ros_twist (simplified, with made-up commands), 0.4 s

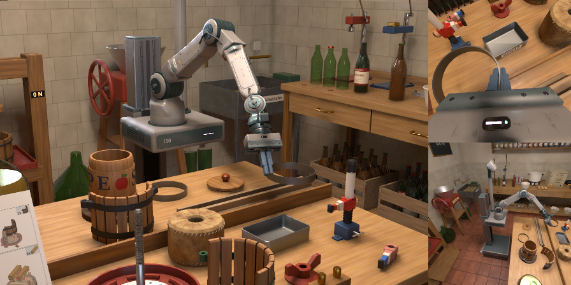R 778 -55 150, 62 -26 -74, -38 -93 1, 4. Base. Camera 1958 -1069 681, -79 55 -27, 57 82 0

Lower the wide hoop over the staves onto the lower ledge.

twist: {linear: {x: -0.185, y: -0.215, z: 0.090}, angular: {x: 0.00, y: 0.02, z: -0.31}}
gripper: {position: 0.000}
cmd_vel: {linear: {x: 0.000, y: 0.000}, angular: {z: 0.000}}
